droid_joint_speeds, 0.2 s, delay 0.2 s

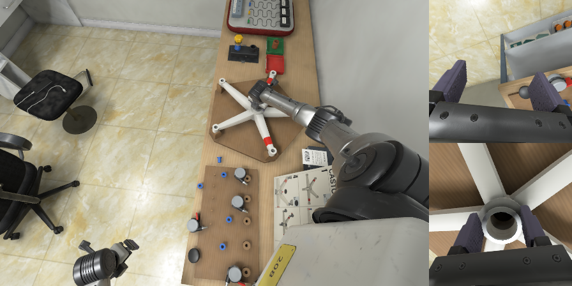R joints 7 44 -11 59 26 -63 84, 380 -654 112, 0 -37 -93, -100 -2 0, 57. L joints 7 26 -31 102 26 -94 33, 393 217 168, 0 0 -100, 0 -100 0, 94. Torso joints 625. Base. Head -52 66. Camera 197 -47 951, 25 -32 -91, -79 -62 0

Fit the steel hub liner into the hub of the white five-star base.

[0.00, 0.00, 0.00, -0.01, -0.01, 0.01, 0.00, 0.50, 0.00, 0.00, 0.00, 0.00, 0.00, 0.00, 0.00, 0.00, 0.000, 0.000, 0.000, 0.00, 0.00, 0.00]
